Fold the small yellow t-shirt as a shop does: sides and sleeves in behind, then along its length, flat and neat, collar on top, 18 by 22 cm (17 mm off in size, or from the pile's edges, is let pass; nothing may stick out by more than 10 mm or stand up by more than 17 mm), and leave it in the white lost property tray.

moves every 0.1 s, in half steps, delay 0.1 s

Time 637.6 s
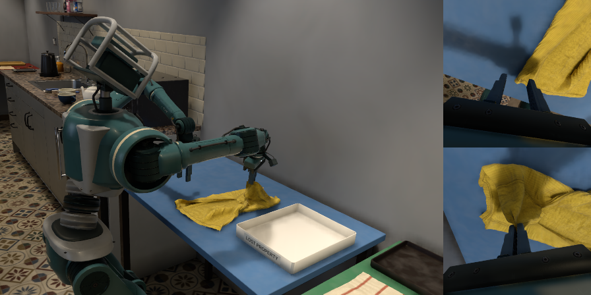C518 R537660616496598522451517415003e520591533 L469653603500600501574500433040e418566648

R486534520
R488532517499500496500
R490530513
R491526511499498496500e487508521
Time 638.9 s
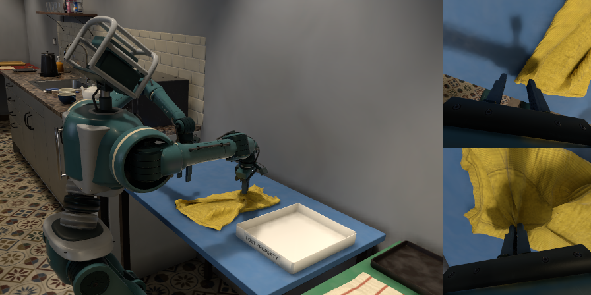C518 R532674622502598519454518413003e515598542 L469653603500600501574500433040e418566648

R504504513503500497500
R507502513506500494513
R508500514506500492500
R510500516506500492500
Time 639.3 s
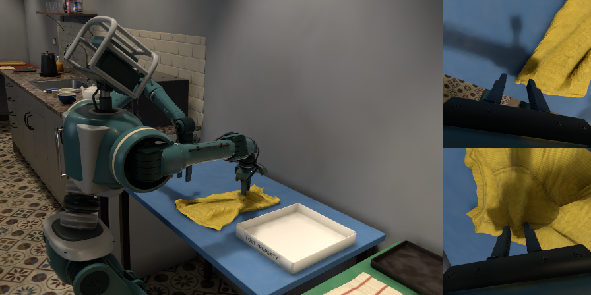C518 R533675625504598521454521414026e513599543 L469653603500600501574500433040e418566648

R510498519506500492500
R510498516504500493500
R507494513506500494500
R506490509504500496500
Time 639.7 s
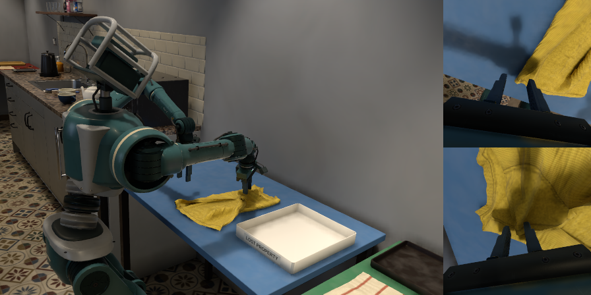C518 R535674628510596525456527414026e512599544 L469653603500600501574500433040e418566648

R504488504
R501488501
R500484500
R500478500500500500503
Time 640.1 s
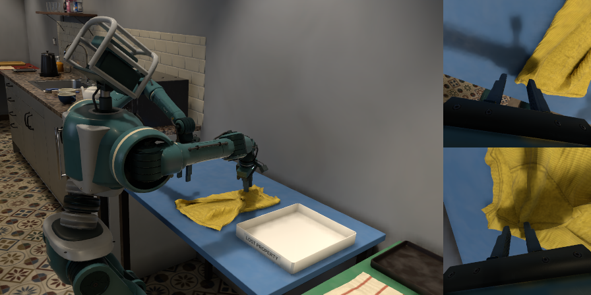C518 R536672629512596527456529415026e512598544 L469653603500600501574500433040e418566648

R499470499500502500500
R499464496499504501500
R499462487496510504500e503468492
R496462476496516507500
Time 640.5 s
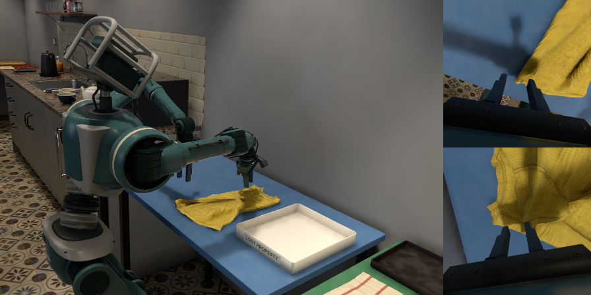C518 R536666629512596526455529416029e513594543 L469653603500600500574500433040e418566648

R495462460494520508500 L499500499
R495462446494522508503 L499502496500502500500
R492464432491526508500 L500502494
R491468422490528510500 L499504493
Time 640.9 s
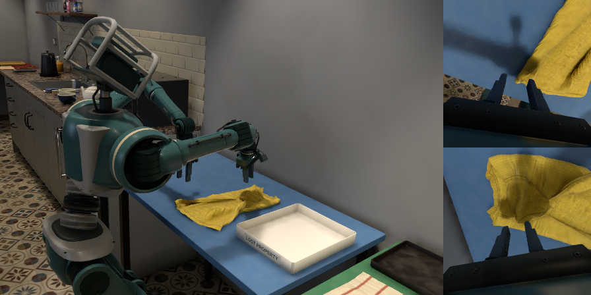C518 R535658621510597521443523421032e517586538 L469653603500600500574500432040e418566648

R488476422491528511500e521456444 L499502493500502500500
R485486428493530510500 L497504494
R484494432494532508500 L499504496500502500500
R484500435493532507503 L497504494500504500500
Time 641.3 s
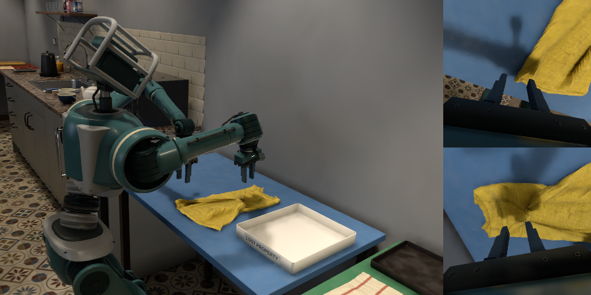C518 R532653606507599514426515434032e521577526 L468654602500600500573500431040e419567648

R484502435493534507500 L499504493
R482500436493536507500 L497504491500504500500
R481500435493536507500 L497506491
R480500436493536507500e503478460 L497506491500504500500
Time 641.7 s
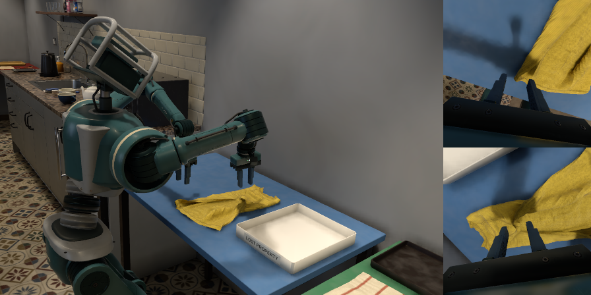C518 R529653592506599509412509454035e524573517 L468655600500600500571500430040e419567648

R478500440494536506500e500476463 L497506491500504500500
R478500443494536506500 L497506491500504500500
R477502445493534507503e506498460 L497506491500504500500
R477500450493534507500e509508458 L499506493
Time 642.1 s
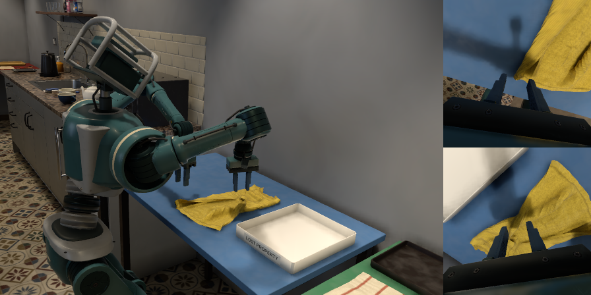C518 R525653580503600503403504478035e524569508 L467656599500600500569500428040e421567647

R475502454496536507500 L499506493500504500500
R474504459499534504500 L499506493500504500500
R475506463500534503500 L497506491500506500500
R476510464500532503500 L499506493
